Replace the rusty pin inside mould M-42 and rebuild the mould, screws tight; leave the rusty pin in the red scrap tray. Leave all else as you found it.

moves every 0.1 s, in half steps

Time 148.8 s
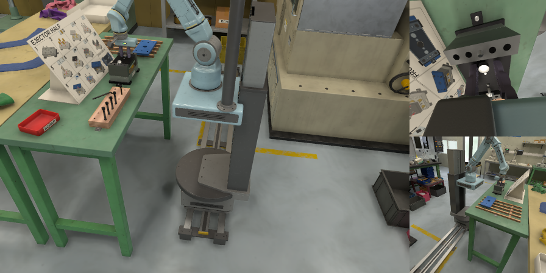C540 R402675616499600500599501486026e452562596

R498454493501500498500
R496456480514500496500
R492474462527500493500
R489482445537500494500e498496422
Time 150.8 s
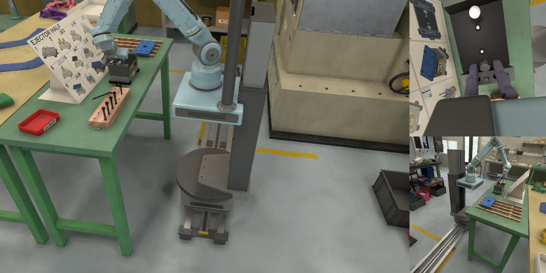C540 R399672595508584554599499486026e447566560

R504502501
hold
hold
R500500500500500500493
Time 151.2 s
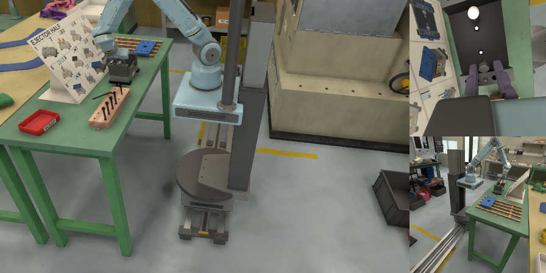C540 R399673595508584554599499486026e447566560

hold
hold
hold
R501500498500500500481
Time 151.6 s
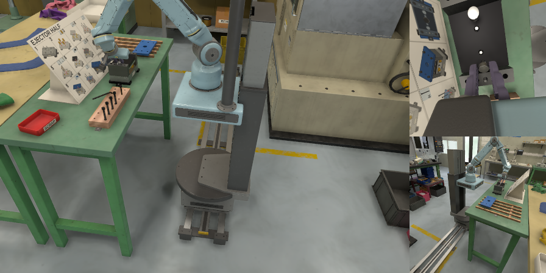C540 R400673595508584554599499486018e447566560

hold
R500500500
hold
hold
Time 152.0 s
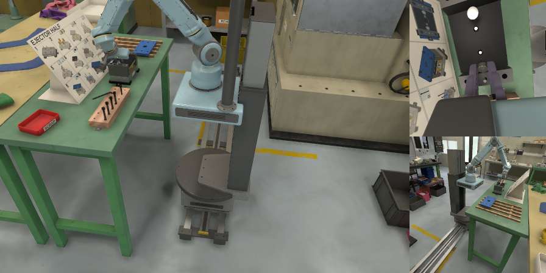C540 R400673595508584554599499486016e447566560

hold
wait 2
R500498500491500502500
R500498500482500503500
R499496502476500503500
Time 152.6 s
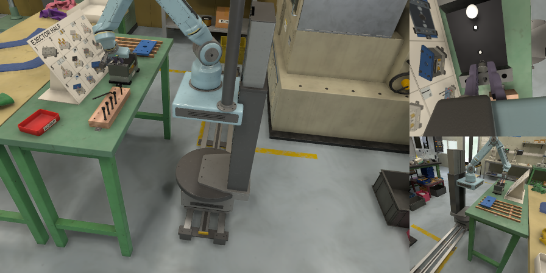C540 R400672596507589546599500486016e448565564

R499496502472500502500
R501496502470500503500
R501498502469500505500
R501498504467500505500
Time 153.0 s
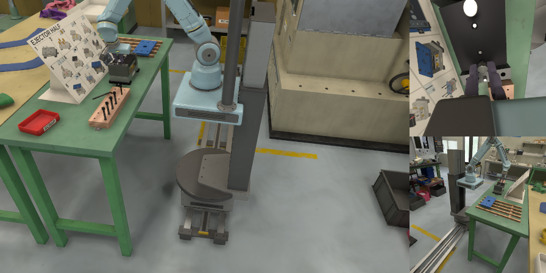C540 R400672596504597525599499486016e451561575

R499498504468500503500
R499500504470500503500
R499500502470500503500
R501500502474500505500
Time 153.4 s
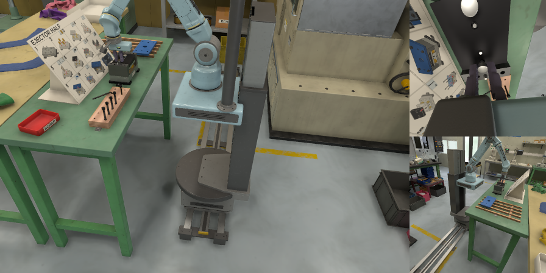C540 R400672597501600502599499486016e453560588

R501500502480500504500
R500500500489498503500
hold
hold
hold
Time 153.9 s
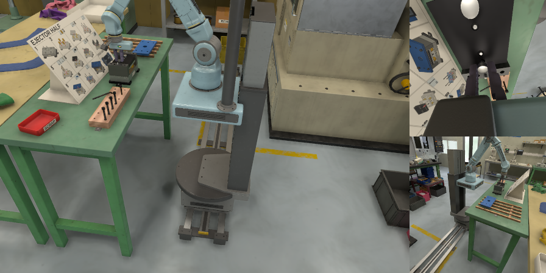C540 R400672597499600495599500487016e455560593

R500502500496500499500
R500502500492500500500
R499504502
R502506501
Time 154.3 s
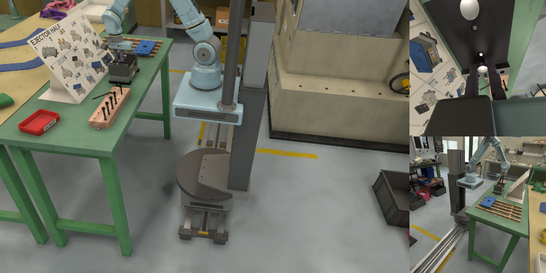C540 R400672597500600491599499487016e454560595

R500508500
R500508500
R500510500
R500510500
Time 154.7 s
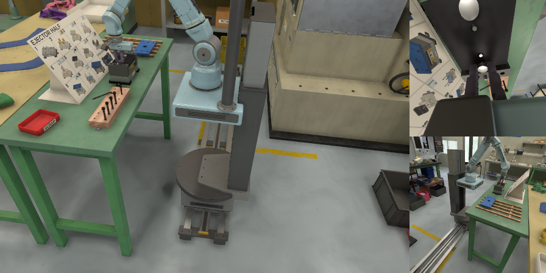C540 R400673597500600491599499487016e454560595

R500510500
hold
hold
hold
R500510500
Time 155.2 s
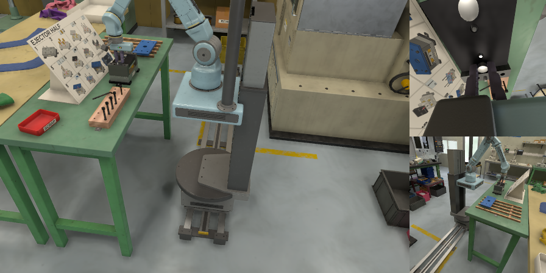C540 R400673597500600491599499487016e454561595

R500512500
R500514500
R500514500
R500512500
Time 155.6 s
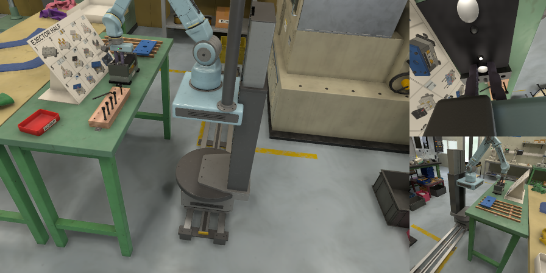C540 R400675597500600491599499487016e453561596

R500512500
hold
hold
R500506500
R500502500500500500510
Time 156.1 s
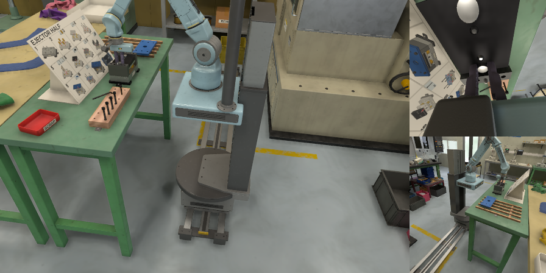C540 R400675597500600491599499487016e453561596

R498502501
R495498503502500501500
R494476507511500499500
R493456517517502499500
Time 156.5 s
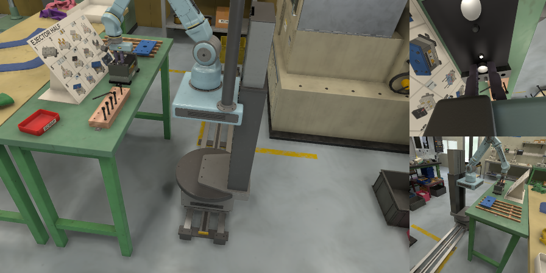C540 R400672597501600495599498487016e453561594

R498460548515502500500
R506482577506500500500e515494527
R512496587e510502545
R511500581
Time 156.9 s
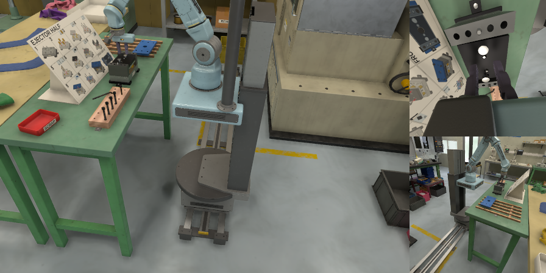C540 R401668613501600499599499487026e457559598

R508512557
R504524535
R502522515
R501514504
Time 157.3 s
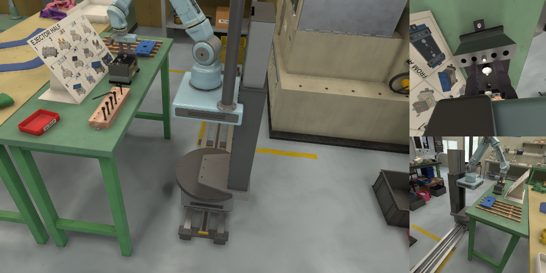C540 R402672620501600499599499487026e455561602

R500510500
R500510500
R500514500
R499518502
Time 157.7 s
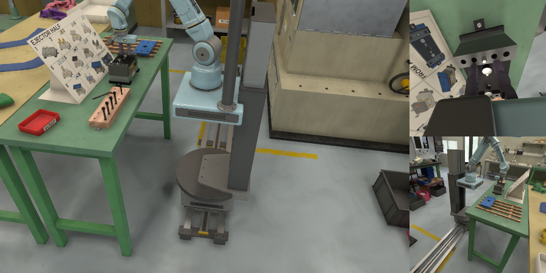C540 R402673619500600499599500487026e455562602

hold
hold
R501504504
R501492504
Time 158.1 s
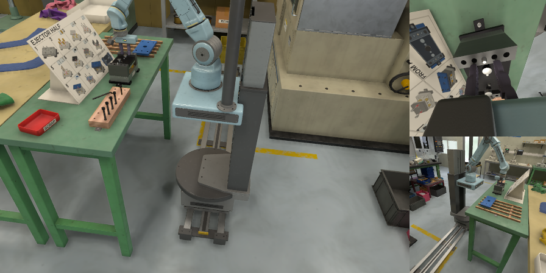C540 R402673620501600499599499487026e455562602

R501474498500494500500
R502462488500484500507
R501474484500466500500
R501492484500450500500
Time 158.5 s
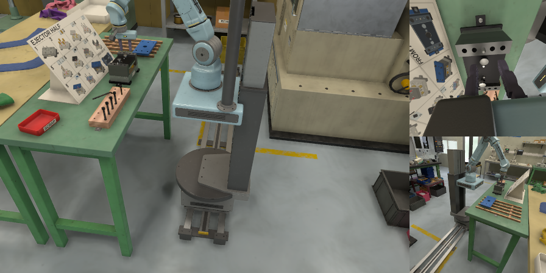C540 R402667617501600499600499505033e458559601

R501500482500444500500
R501500477500442500500
R501502477502442501500
R501502477502442501500
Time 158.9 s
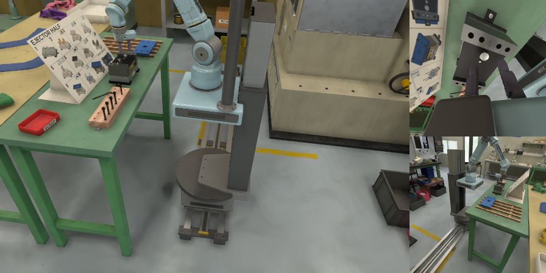C540 R402667613500600500588499548033e459559602

R501502477500442500500
R501502475500440500500
R501502475500442500500e505502512
R501500475500442500500
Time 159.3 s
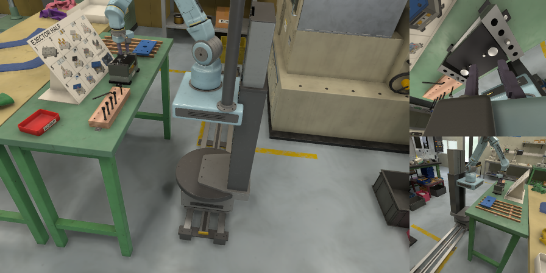C540 R402667607500600500558500581033e460559603

R501502477500442500500
R501502477500444500500
R500502479501448498500
R501500482500456500500
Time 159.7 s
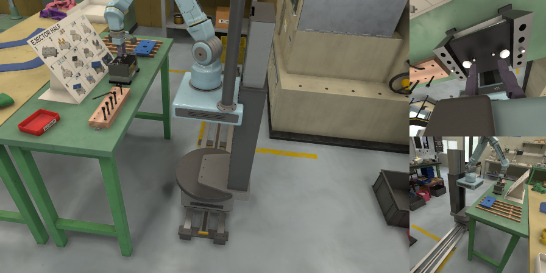C540 R402668602501600501520499598033e460559605

R501500490500474500500
hold
R498500499
hold
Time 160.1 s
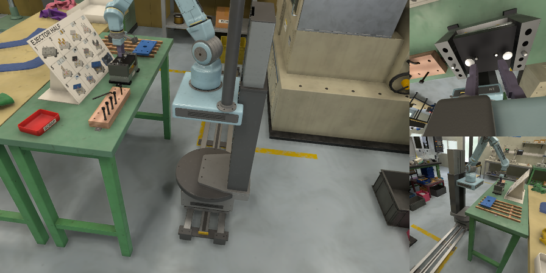C540 R402668602501600501513499599033e460559605

R500500500500504500493
R498500499500526500500
R495500496500548500500
R493500496500558500500
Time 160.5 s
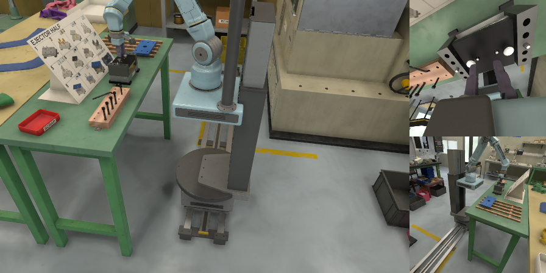C540 R402668601501600501537499593026e460559603

R493500496500560500500
R493500496499560502500
R493500496499562502500
R493500496500562500500
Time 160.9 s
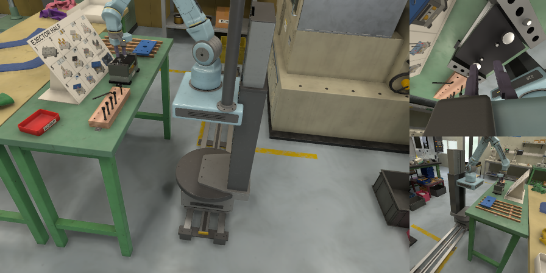C540 R400668600500600500575500566026e458559599

R493498496500562500500
R493500496500560500500
R493500496500560500500
R493500496500560500500e493502489
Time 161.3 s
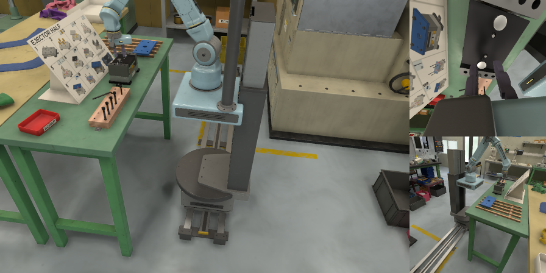C540 R398667599500600500597500525026e457559594

R493500496500560500500
R494500498498556499500
R493500496498546499500
R497498497500526500500
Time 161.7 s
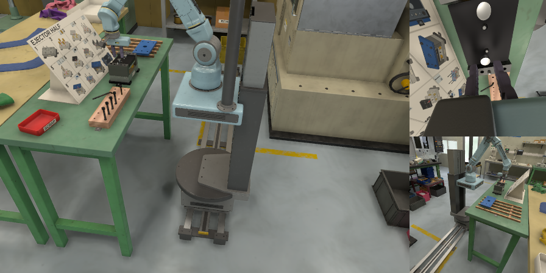C540 R397667599501600500599499488026e455559592

hold
R500500500
R500502500500500500500
R500500500
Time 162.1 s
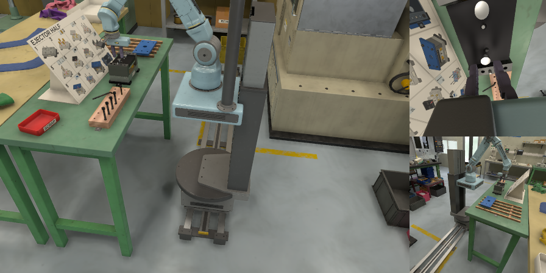C540 R397667599501600500599499486026e455559591

R500500500
R502508501
R502516501
R502518501
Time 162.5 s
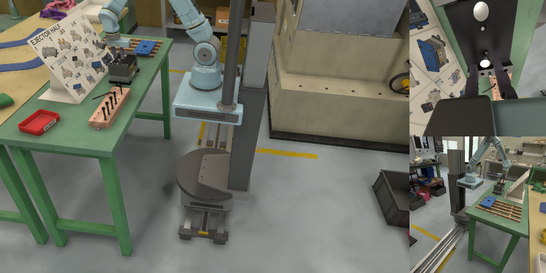C540 R397669599501600500599499486026e454560592

R502516501
R502512501
R502508501
R502504499
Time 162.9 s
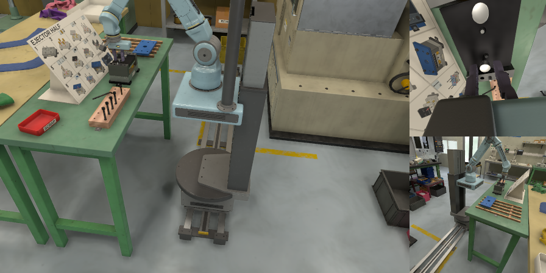C540 R398672599501600500599499486026e453561592

R502500499
hold
R502500501
R502500501499500502493
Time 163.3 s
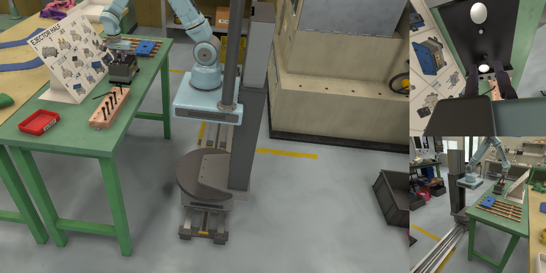C540 R398672599501600500599499486026e453560592

hold
R500500500
hold
R500500500500500500481
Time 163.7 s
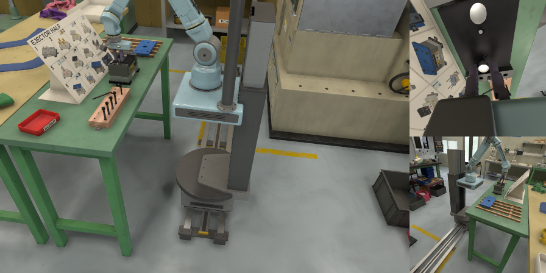C540 R398672599500600500599500486018e454560592

hold
hold
hold
hold
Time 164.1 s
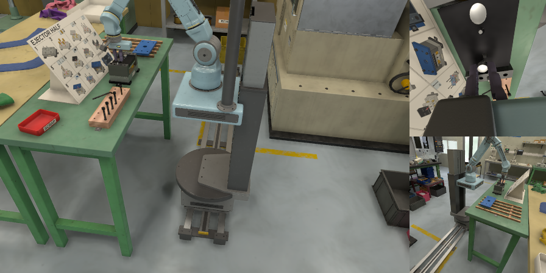C540 R398672599500600500599500486016e454560592

hold
R500498500
R501496498
R505496491
R506498485
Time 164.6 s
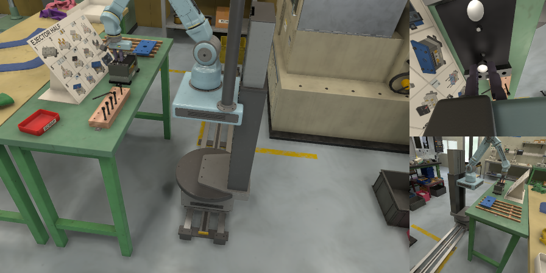C540 R399671598500600500599500486016e454560591

R503502489
R501504496
R502504501
R502506501
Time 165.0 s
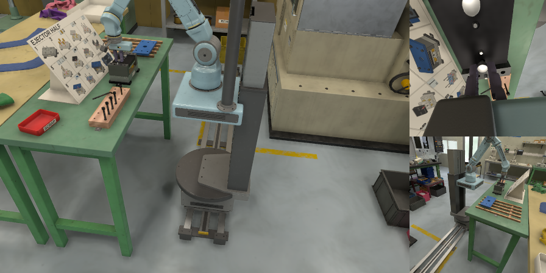C540 R399672597500600500599500486016e454560591

R500506500
R499506502
R498508499
R498512499
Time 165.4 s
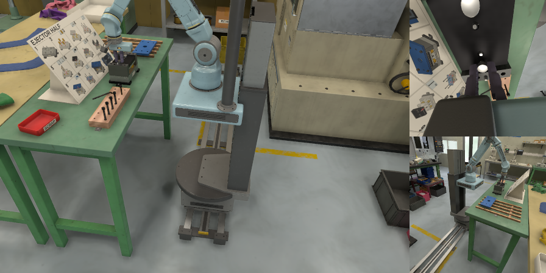C540 R400673597500600500599500486016e453560591

hold
hold
hold
R498510499
R498514499
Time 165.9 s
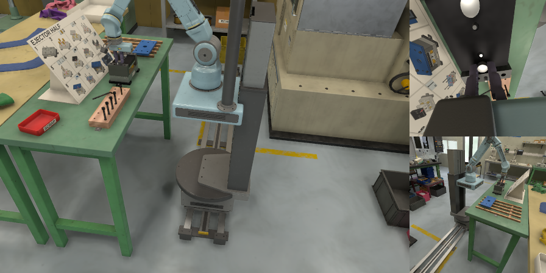C540 R400674597500600500599500486016e453560591

R498516499500500500500
R498516499
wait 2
R498504499
R498500501500500500510
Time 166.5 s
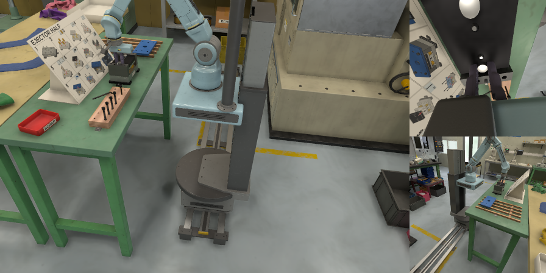C540 R400675597500600500599500486016e452561591

R496498501
R496498501
hold
hold
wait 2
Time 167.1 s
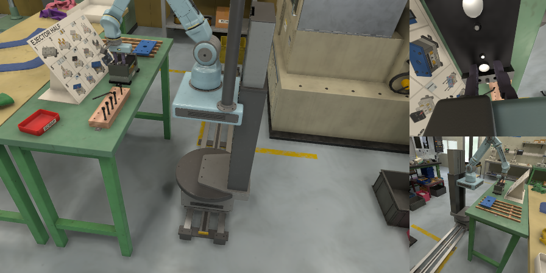C540 R399675597500600500599500486026e452561591

R501478502500498500500
R501458504500490500507
R503466505500470500500
R503488505500450500500
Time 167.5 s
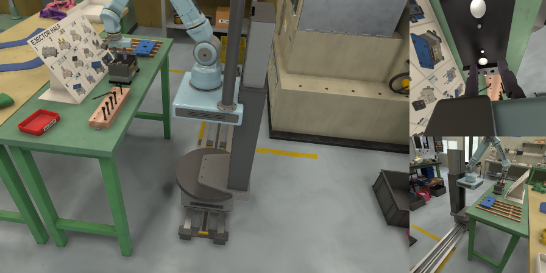C540 R399669597500600500600500497033e456559591

R503496505500442500500
R503496505500442500500
R503498505500442500500
R505500506500442500500
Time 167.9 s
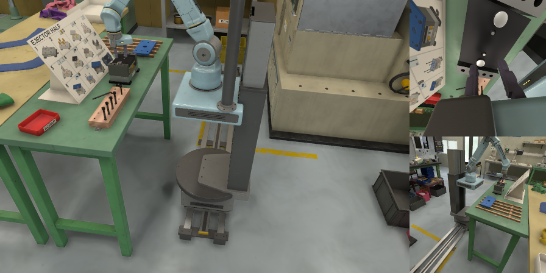C540 R400668599500600500591500541033e457558595

R507500506500440500500e507500525
R505500506500440500500e507500525
R505500506500442500500
R505500506500442500500
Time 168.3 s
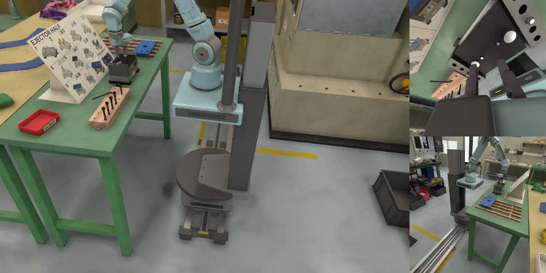C540 R401668600500600500564500577033e459558600

R507500506502442501500
R506500508502442501500
R505498506500446500500
R503500505500454500500
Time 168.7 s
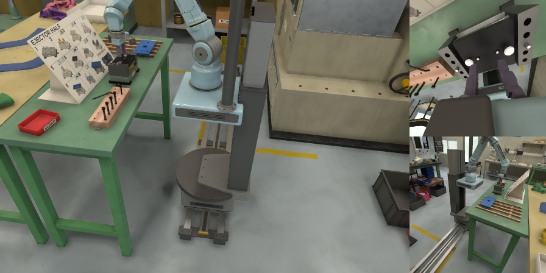C540 R402667601500600500526500597033e460559604

R501500502500472500500
hold
hold
hold
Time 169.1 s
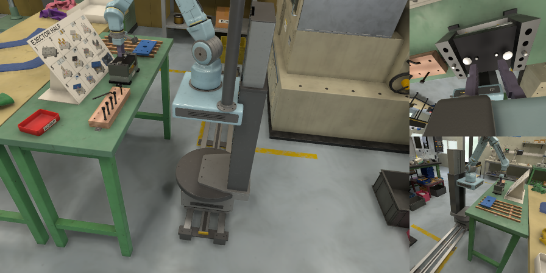C540 R402668602500600500514500599033e461559605

R500514500
R501526502
R499528502
R499522502
